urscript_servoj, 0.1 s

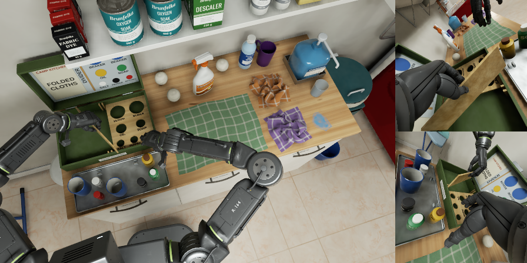R joints 124 52 -125 123 93 -37 18, 459 -114 1088, 0 0 -100, 62 79 0, 81, tips 13 -10 103, 18 89 104, 3 90 105, -11 90 102, -24 88 86. L joints 100 39 -104 83 121 -48 -33, 587 105 1073, 0 -6 -100, -41 91 -6, 0, tips 14 -32 104, 18 -45 106, 4 -43 105, -11 -40 102, -23 -40 91. Torso joints 780. Base. Camera 117 -214 2077, 36 -7 -93, -17 -98 1
servoj([2.1578, 0.9011, -2.1738, 2.1458, 1.6159, -0.6538, 0.3081]) # right
rq_move(0) # right
set_thumb([0.013, -0.010, 0.103]) # right
set_index([0.018, 0.089, 0.104]) # right
set_middle([0.003, 0.090, 0.105]) # right
set_ring([-0.011, 0.090, 0.102]) # right
set_little([-0.024, 0.088, 0.086]) # right
servoj([1.7451, 0.6885, -1.8228, 1.4552, 2.1063, -0.8307, -0.5736]) # left
rq_move(255) # left
set_thumb([0.014, -0.032, 0.104]) # left
set_index([0.018, -0.045, 0.106]) # left
set_middle([0.004, -0.043, 0.105]) # left
set_ring([-0.011, -0.040, 0.102]) # left
set_little([-0.023, -0.040, 0.091]) # left
set_torso([0.780])
set_base([0.000, 0.000, 0.0000])

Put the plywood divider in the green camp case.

servoj([2.1578, 0.9018, -2.1738, 2.1460, 1.6167, -0.6539, 0.3071]) # right
servoj([1.6686, 0.6162, -1.7276, 1.2734, 2.2020, -0.9844, -0.8440]) # left
set_thumb([0.012, -0.064, 0.086]) # left
set_index([0.015, -0.024, 0.095]) # left
set_middle([0.004, -0.036, 0.101]) # left
set_ring([-0.010, -0.035, 0.099]) # left
set_little([-0.022, -0.041, 0.091]) # left
